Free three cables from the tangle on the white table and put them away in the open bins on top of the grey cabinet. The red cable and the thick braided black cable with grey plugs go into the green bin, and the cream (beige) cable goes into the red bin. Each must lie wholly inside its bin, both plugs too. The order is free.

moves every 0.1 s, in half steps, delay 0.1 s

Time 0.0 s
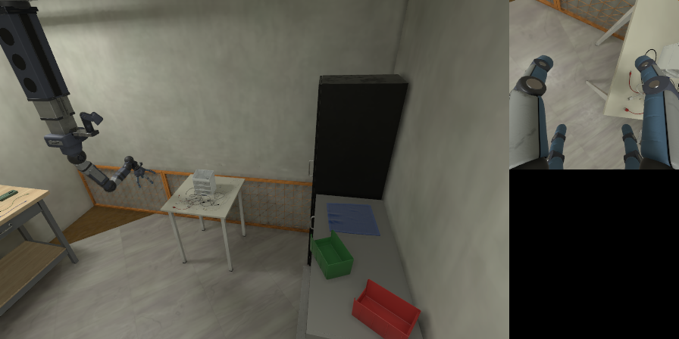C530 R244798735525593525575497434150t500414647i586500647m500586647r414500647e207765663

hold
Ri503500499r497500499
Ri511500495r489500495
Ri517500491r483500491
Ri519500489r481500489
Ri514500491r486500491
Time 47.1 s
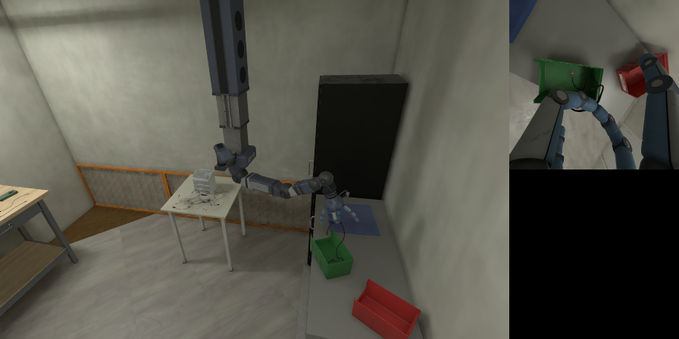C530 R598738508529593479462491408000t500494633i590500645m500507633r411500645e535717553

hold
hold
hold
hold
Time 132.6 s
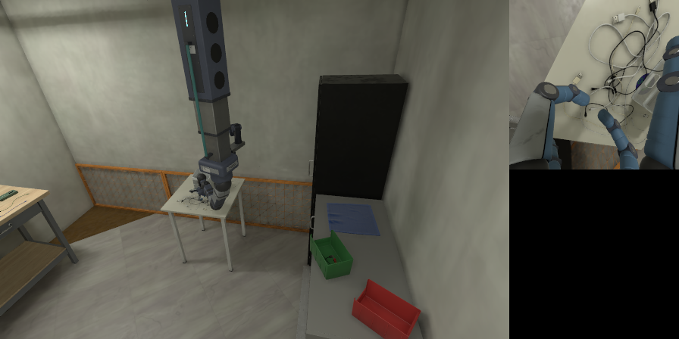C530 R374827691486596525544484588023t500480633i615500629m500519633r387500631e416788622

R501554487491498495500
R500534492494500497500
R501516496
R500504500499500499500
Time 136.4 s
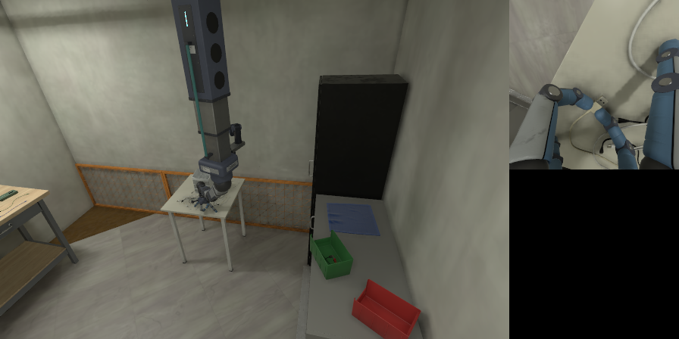C530 R375853689501600500540500592010t500487631i610500634m500513631r392500635e408777633

Rt500506497i492500506m500490494
R501494496
R501480496
R499466499503500503500t500507496r507500504
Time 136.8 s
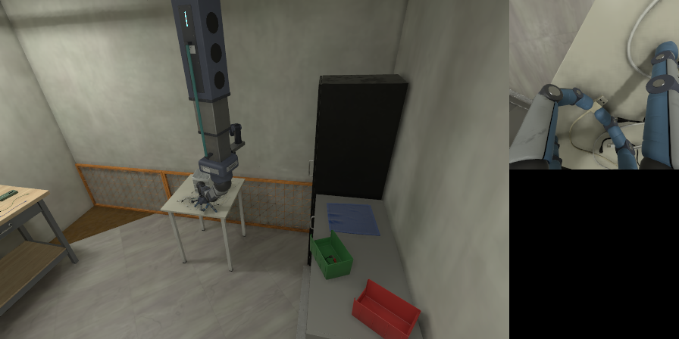C530 R375853689500600500540500592010t500487631i606500637m500512631r395500637e408778632

R497452503509500505500m500489493r505500503
R499436504518502510500i499500501r505500503
R500422506526502516500r506500503
R495414509531502520500
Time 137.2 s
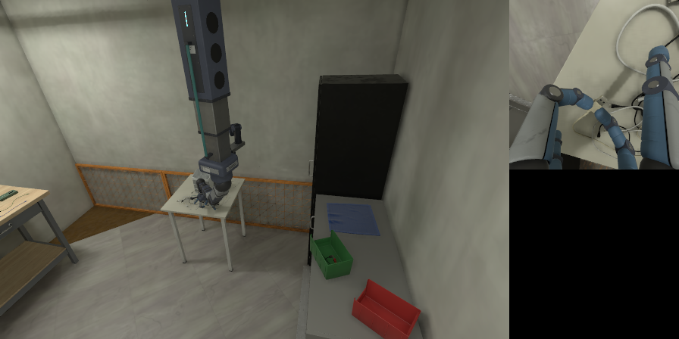C530 R374842690496600508541495591009t500487631i601500640m500513632r402500641e412783628

R495408514531502520500
R496404526526504516500r503500501
R496404537522504512500r503500501
R496402547518504510500
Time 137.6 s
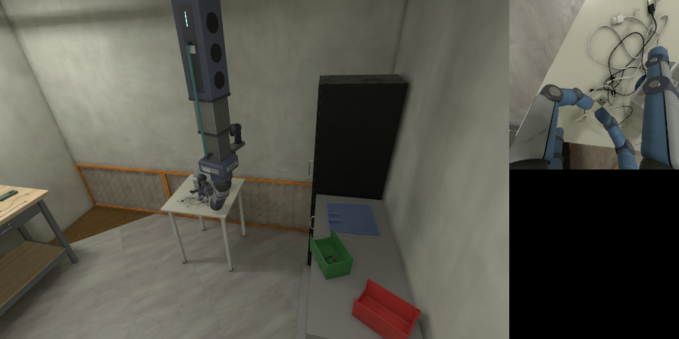C530 R373822693483594529544481588009t500487631i601500640m500513632r407500644e416788622

R497406546512504508500
R496406547512504508500
R497404548513506506500
R497406548513506506500
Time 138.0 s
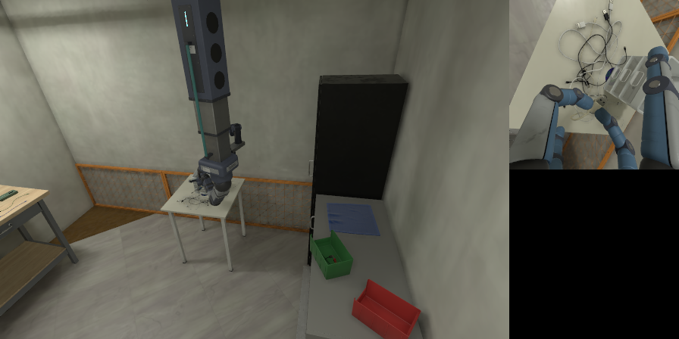C530 R372801704477589540548474584009t500487631i601500640m500513632r410500645e413782629

R497406548513504506500
R497406546513504506500
R498404544513504506500
R498402541512504508500
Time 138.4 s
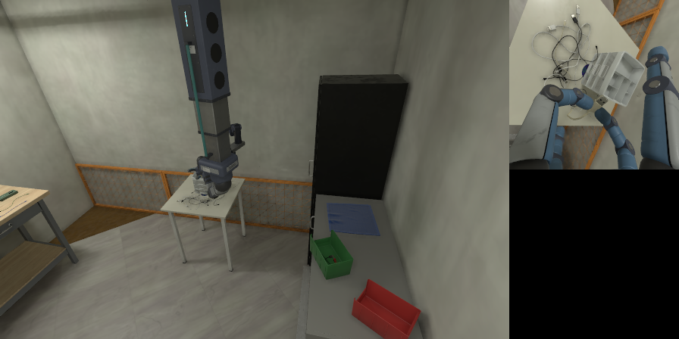C530 R371780714475583550553469579009t500487631i601500640m500513632r410500645e410772639

R499400537512506508500
R500400530512506508500
R501398523512504508500
R501396517512504508500
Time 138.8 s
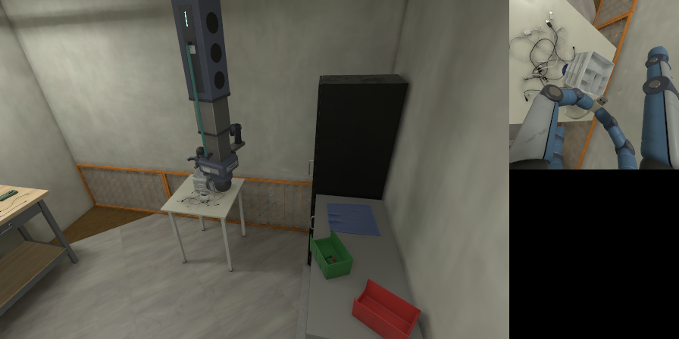C530 R371758723472577558558465574009t500487631i601500640m500513632r410500645e408760647

R502396513512504508500
R503396508512504508500
R505394507513504509500
R504394504513504509500
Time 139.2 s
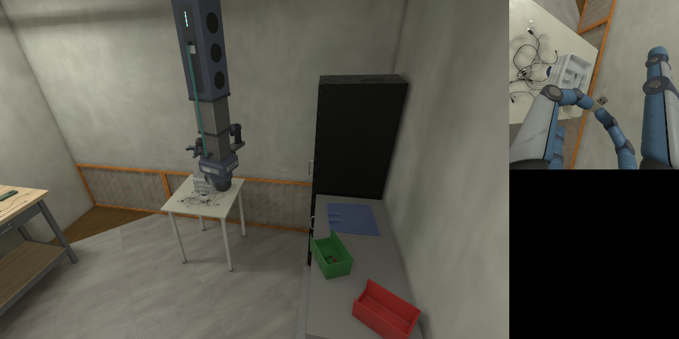C530 R371734726470570565562463569009t500487631i601500640m500513632r410500645e406747653

R504394504513504509500
R504394504510504509500
R504396504509504508500
R504394504509504508500
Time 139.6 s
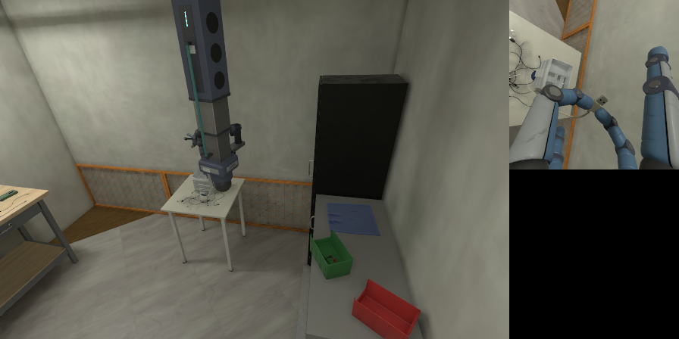C530 R372711727467561572567461564009t500487631i601500640m500513632r410500645e405733657

R504394504509502508500
R504394504507502507500
R503394505507504507500
R503394505509504508500
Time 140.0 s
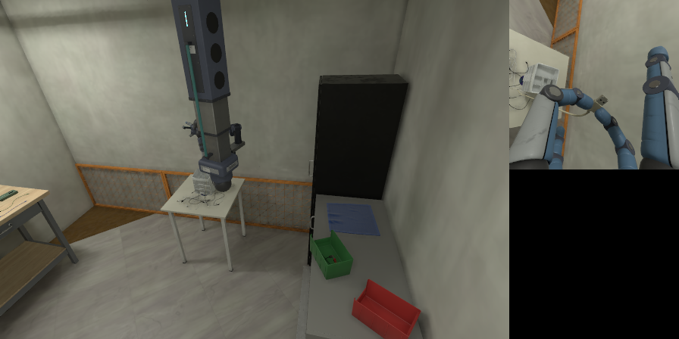C530 R373687728466555576570461560009t500487631i601500640m500513632r410500645e405715658

R504394504512502508500
R504394504512502508500
R503396503510504509500
R503402503510504509500
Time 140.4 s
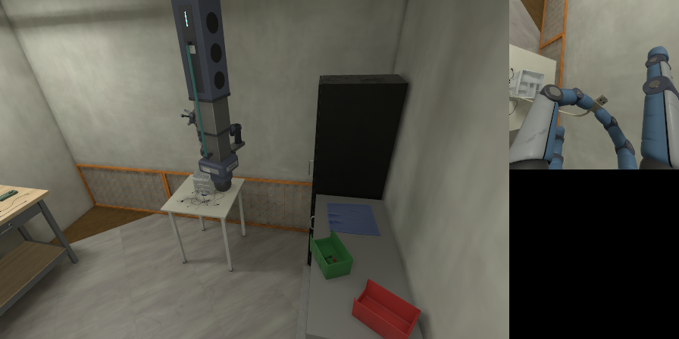C530 R374664729464547581574461555009t500487631i601500640m500513632r410500645e407696656

R503414503510502507500
R503436503507502504500
R503458503504500504500
R501478501503500503500
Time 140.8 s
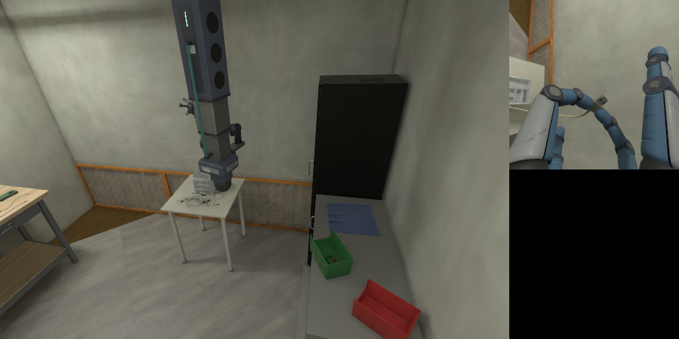C530 R375645730464541584577462551009t500487631i601500640m500513632r410500645e410680651

hold
R500498500
hold
hold
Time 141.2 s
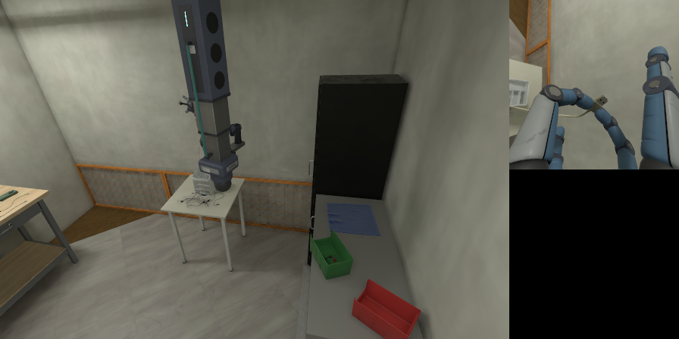C530 R375642730464539585577462551009t500487631i601500640m500513632r410500645e410678650

hold
hold
R500498500
R500490500e500490500
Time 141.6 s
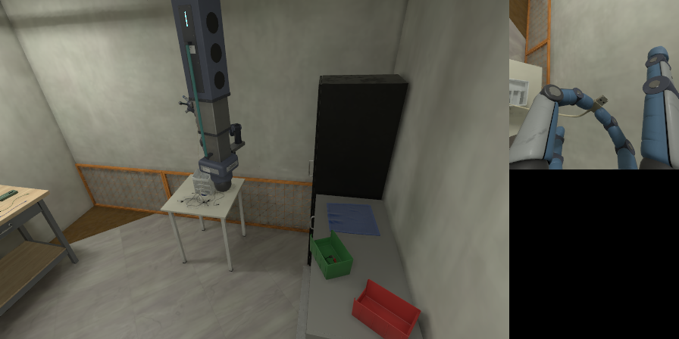C530 R375642730464539585577462551009t500487631i601500640m500513632r410500645e410678650

R500480500e499480501
R500472500e499474501
R500468500e499468501
R500460500e500460500
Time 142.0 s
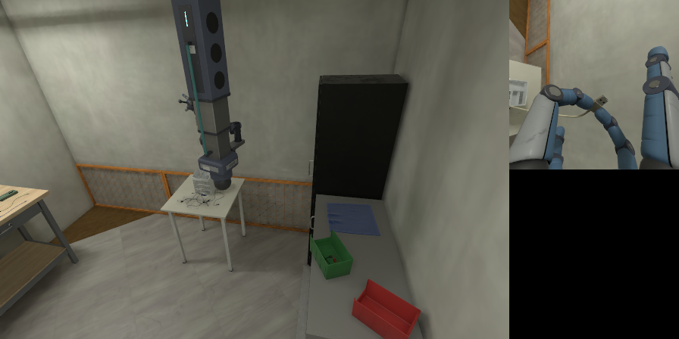C530 R375638730464539585577462551009t500487631i601500640m500513632r410500645e410674650

R500454500e501452496
R500450500e504446493
R500452500e503448494
R500458500e500456500
